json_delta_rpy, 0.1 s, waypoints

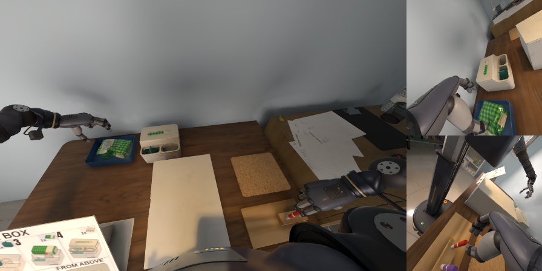R 172 -370 188, 0 0 -100, 2 100 0, 27, tips 15 25 125, 24 68 125, 6 67 125, -10 40 66, -21 39 59. L 620 376 219, 9 -16 -98, -48 86 -18, 76, tips 15 -1 124, 23 -92 126, 6 -92 125, -10 -40 66, -22 -39 59. Base. Head -11 49. Camera 127 -15 679, 65 -12 -75, -19 -98 0

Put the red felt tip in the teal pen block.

{"right": {"position": {"x": 0.7, "y": -0.8, "z": -34.7}, "rotation": {"roll": 0.1, "pitch": -0.1, "yaw": -0.5}, "thumb": {"thumb_x": 0.0, "thumb_y": 0.1, "thumb_z": 0.0}, "index": {"index_x": 0.0, "index_y": -0.2, "index_z": 0.8}, "middle": {"middle_x": 0.0, "middle_y": -0.3, "middle_z": -0.4}, "ring": {"ring_x": 1.1, "ring_y": 0.2, "ring_z": 0.1}, "little": {"little_x": -0.5, "little_y": 0.0, "little_z": 0.8}}, "left": {"position": {"x": -0.1, "y": -0.7, "z": 0.1}, "rotation": {"roll": 0.4, "pitch": 0.0, "yaw": -0.5}, "grip": 0.78, "thumb": {"thumb_x": 0.1, "thumb_y": -0.1, "thumb_z": 0.0}, "index": {"index_x": 0.0, "index_y": -0.5, "index_z": -0.1}, "middle": {"middle_x": 0.1, "middle_y": 0.0, "middle_z": 0.0}, "ring": {"ring_x": 0.1, "ring_y": 0.0, "ring_z": -0.4}, "little": {"little_x": 0.4, "little_y": -0.1, "little_z": -0.9}}, "base": {"forward": 0.0, "left": 0.0, "turn_left": 0.1}, "head": {"pan": 0.4, "tilt": -0.1}}
